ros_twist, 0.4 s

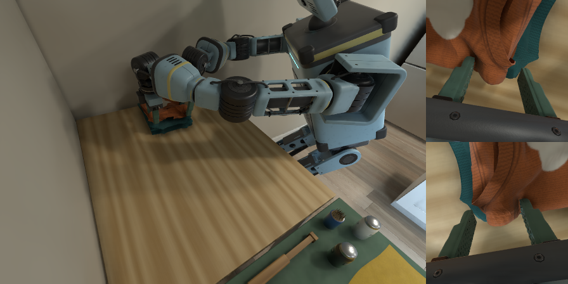R 583 120 73, 18 -1 -98, 59 -80 12, 56. L 695 196 72, 7 -11 -99, -60 79 -13, 56. Base. Camera 439 807 536, 1 -73 -68, -99 -9 8

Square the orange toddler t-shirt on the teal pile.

right_twist: {linear: {x: -0.002, y: 0.003, z: 0.000}, angular: {x: 0.00, y: 0.00, z: 0.00}}
right_gripper: {position: 0.057}
left_twist: {linear: {x: -0.003, y: 0.004, z: 0.000}, angular: {x: 0.00, y: 0.00, z: 0.00}}
left_gripper: {position: 0.057}
cmd_vel: {linear: {x: 0.000, y: 0.000}, angular: {z: 0.000}}
